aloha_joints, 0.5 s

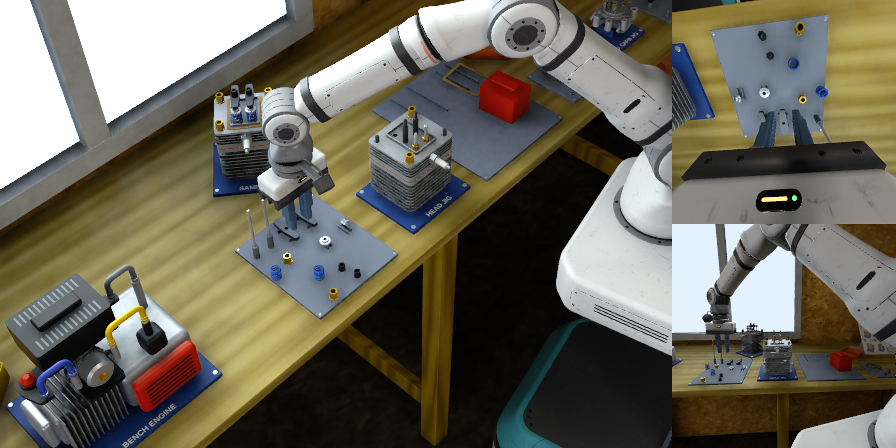R joints -38 40 79 0 61 -129, 558 386 86, 0 0 -100, 22 98 0, 23. Torso joints 464. Base. Camera -150 1203 1247, 41 -53 -74, -83 -56 -6
[-0.660, 0.706, 1.377, -0.003, 1.058, -2.260, 0.21, 0.464, 0.000, 0.000, 0.000]

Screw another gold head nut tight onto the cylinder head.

[-0.695, 0.826, 1.286, -0.001, 1.026, -2.628, 0.21, 0.464, 0.000, 0.000, 0.000]
